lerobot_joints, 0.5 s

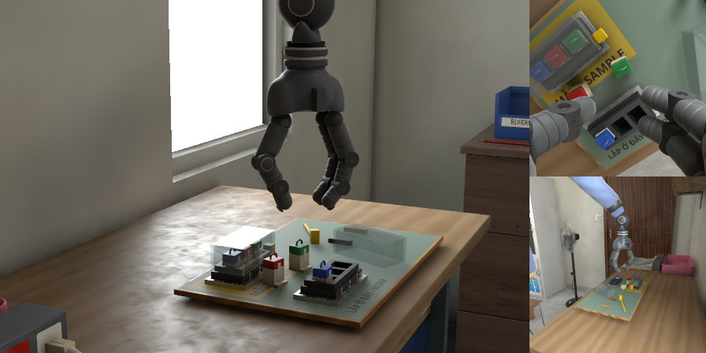R joints 123 -3 -122 90 -56 33 -36, 739 195 136, 0 0 -100, -76 -65 0, 40, tips 0 -32 177, 15 31 178, -15 31 179. Torso joints 545. Camera 449 1283 406, 30 -93 -21, -95 -31 0
{"j1.pos": 123.3, "j2.pos": -3.2, "j3.pos": -121.9, "j4.pos": 90.3, "j5.pos": -55.8, "j6.pos": 33.1, "j7.pos": -36.5, "grip.pos": 26, "thumb_x.pos": 0.0, "thumb_y.pos": -32.0, "thumb_z.pos": 176.7, "index_x.pos": 15.2, "index_y.pos": 31.0, "index_z.pos": 178.3, "middle_x.pos": -15.2, "middle_y.pos": 30.7, "middle_z.pos": 178.6, "t1.pos": 544.9}

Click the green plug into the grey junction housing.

{"j1.pos": 122.8, "j2.pos": -3.3, "j3.pos": -125.3, "j4.pos": 91.2, "j5.pos": -52.1, "j6.pos": 31.9, "j7.pos": -44.7, "grip.pos": 27, "thumb_x.pos": 0.0, "thumb_y.pos": -32.1, "thumb_z.pos": 176.7, "index_x.pos": 15.2, "index_y.pos": 31.3, "index_z.pos": 178.4, "middle_x.pos": -15.2, "middle_y.pos": 30.4, "middle_z.pos": 178.6, "t1.pos": 543.7}
